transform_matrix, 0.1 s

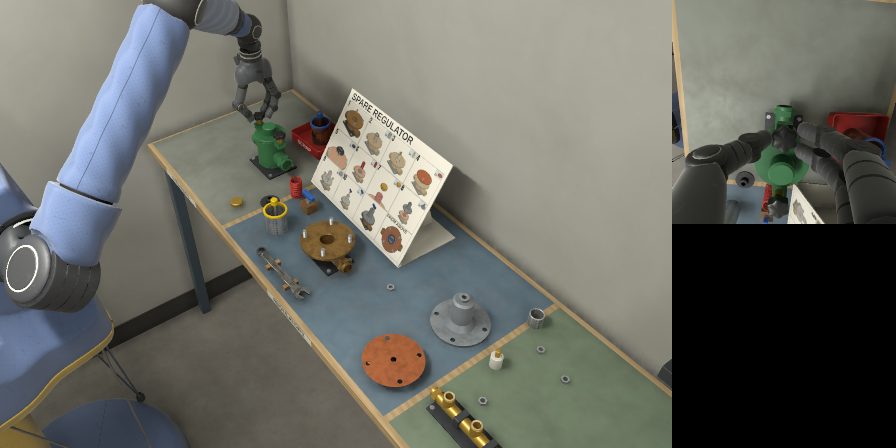R 861 126 156, 0 0 -100, 99 -17 0, 31, tips 0 -27 177, 15 27 178, -15 26 178. Base. Camera -140 -1196 1233, 51 52 -68, 70 -72 -2
matrix: 0.170 0.985 -0.001 0.861 0.985 -0.170 -0.002 0.126 -0.002 0.000 -1.000 0.156; gripper: 0.031; thumb: 0.000 -0.027 0.177; index: 0.015 0.027 0.178; middle: -0.015 0.026 0.178
base: 0.000 0.000 0.000

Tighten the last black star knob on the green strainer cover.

matrix: 0.171 0.985 0.000 0.860 0.985 -0.171 -0.002 0.126 -0.002 0.000 -1.000 0.154; gripper: 0.022; thumb: 0.000 -0.021 0.177; index: 0.015 0.023 0.178; middle: -0.015 0.021 0.178
